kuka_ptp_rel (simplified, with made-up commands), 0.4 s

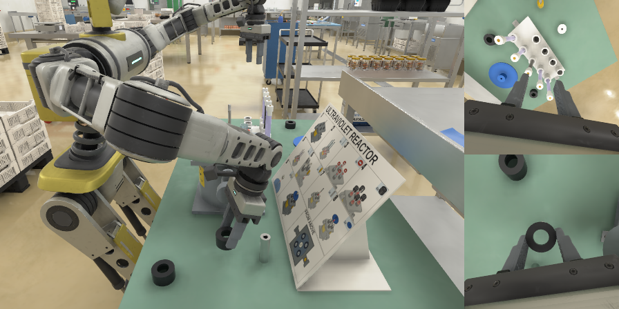R joints 94 48 -121 104 -82 78 -144, 350 -248 62, -33 -9 -94, -28 96 0, 47. L joints 121 68 -101 94 -77 106 67, 420 380 331, 0 0 -100, -64 77 0, 44. Torso joints 377. Base. Camera 370 -763 523, -2 89 -45, 100 3 1

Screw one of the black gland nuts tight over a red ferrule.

R: PTP_REL {A1 11.96, A2 -1.11, A3 5.63, A4 4.82, A5 8.90, A6 12.62, A7 -3.49}
R: GRIP(36.9)
